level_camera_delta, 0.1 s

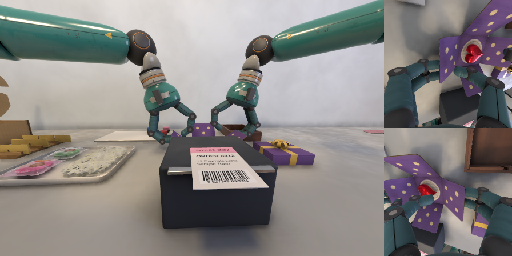R 110 97 372, -31 95 -2, 95 31 7, 49, tips 0 -33 130, 12 33 131, -12 32 131. L -35 102 332, 36 93 1, 93 -36 6, 19, tips 0 19 130, 12 -17 130, -12 -17 131. Base. Camera 138, 0 21 98, 100 0 0

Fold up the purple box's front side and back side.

R476484498499500506500t500500500i500500501m500500500 L523483501500501498500t500500500i500501500m500501500 B500500500
